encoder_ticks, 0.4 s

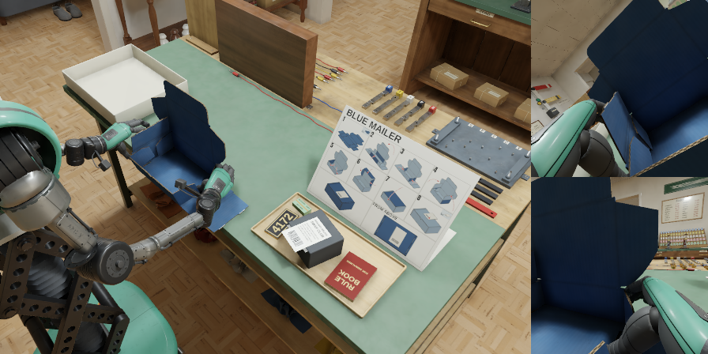R joints 9 19 -22 69 117 -27 -60, 509 -82 856, 23 75 -61, 91 6 41, 74, tips 21 -8 124, 20 84 127, 4 77 125, -13 106 121, -27 102 103. L joints -8 37 -46 115 -60 -58 90, 401 147 910, 61 9 -79, -78 -7 -62, 95, tips 8 9 122, 20 -97 126, 4 -106 125, -12 -106 122, -28 -104 102. Torso joints 400. Base. Camera -26 -940 1847, 47 53 -71, 74 -67 0
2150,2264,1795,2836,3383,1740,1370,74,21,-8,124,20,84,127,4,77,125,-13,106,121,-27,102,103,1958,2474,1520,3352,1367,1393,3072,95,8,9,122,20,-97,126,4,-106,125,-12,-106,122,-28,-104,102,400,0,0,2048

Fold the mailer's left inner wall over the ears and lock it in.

2145,2224,1834,2802,3399,1713,1278,59,-5,-1,122,22,84,128,4,77,125,-12,106,121,-28,103,103,1973,2459,1521,3334,1373,1404,3074,93,19,8,123,21,-96,127,4,-105,125,-12,-106,121,-28,-104,103,399,0,0,2048
